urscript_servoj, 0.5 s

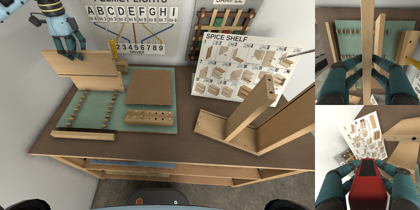R joints 143 95 -83 121 -83 103 57, 375 -404 408, 71 1 -70, -61 50 -61, 29, tips 19 -22 129, 19 23 130, -19 26 130, -19 -25 130. L joints 113 37 -99 57 -77 103 17, 578 305 252, 0 0 -100, 100 -5 0, 10, tips 19 13 130, 19 -14 131, -19 -14 130, -19 13 130. Torso joints 624. Base. Head 0 52. Camera 129 -1 517, 61 0 -79, 0 -100 0
servoj([2.4977, 1.6580, -1.4520, 2.1080, -1.4423, 1.7904, 0.9863]) # right
rq_move(188) # right
set_thumb([0.019, -0.022, 0.129]) # right
set_index([0.019, 0.023, 0.130]) # right
set_middle([-0.019, 0.026, 0.130]) # right
set_ring([-0.019, -0.025, 0.130]) # right
servoj([1.9638, 0.6530, -1.7352, 1.0014, -1.3506, 1.7982, 0.2941]) # left
rq_move(231) # left
set_thumb([0.019, 0.013, 0.130]) # left
set_index([0.019, -0.014, 0.131]) # left
set_middle([-0.019, -0.014, 0.130]) # left
set_ring([-0.019, 0.013, 0.130]) # left
set_torso([0.624])
set_base([0.000, 0.000, 0.0000])
set_head([0.0005, 0.9061])

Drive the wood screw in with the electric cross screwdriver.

servoj([2.4990, 1.6528, -1.4487, 2.1112, -1.4390, 1.7935, 0.9950]) # right
rq_move(222) # right
set_thumb([0.018, 0.014, 0.110]) # right
set_index([0.022, -0.029, 0.087]) # right
set_middle([-0.016, -0.028, 0.086]) # right
set_ring([-0.016, 0.029, 0.087]) # right
servoj([1.9662, 0.6544, -1.7345, 1.0031, -1.3503, 1.8003, 0.2946]) # left
rq_move(255) # left
set_thumb([0.019, -0.023, 0.108]) # left
set_index([0.019, 0.036, 0.080]) # left
set_middle([-0.019, 0.034, 0.077]) # left
set_ring([-0.019, -0.036, 0.081]) # left
set_base([0.000, 0.000, -0.0002])
set_head([-0.0022, 0.9069])
